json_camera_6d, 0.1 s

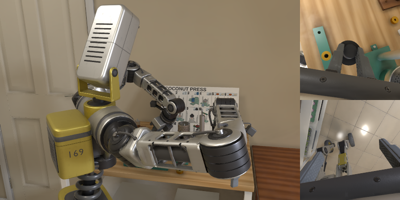R 222 224 948, 3 95 30, 37 27 -89, 110. L 17 154 1425, -43 61 66, 70 -24 68, 24. Base. Camera 720, -3 -95 -30
{"right": {"position": [0.222, 0.224, 0.948], "rotation": [0.927, -0.143, 0.346, 0.373, 0.267, -0.889], "gripper": 0.110}, "left": {"position": [0.017, 0.154, 1.425], "rotation": [-0.572, -0.754, 0.322, 0.695, -0.238, 0.678], "gripper": 0.024}, "base": [0.000, 0.000, 0.000]}

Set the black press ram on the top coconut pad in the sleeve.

{"right": {"position": [0.222, 0.224, 0.948], "rotation": [0.927, -0.142, 0.346, 0.373, 0.268, -0.888], "gripper": 0.110}, "left": {"position": [0.069, 0.122, 1.439], "rotation": [-0.432, -0.792, 0.432, 0.848, -0.194, 0.493], "gripper": 0.019}, "base": [0.000, 0.000, 0.000]}
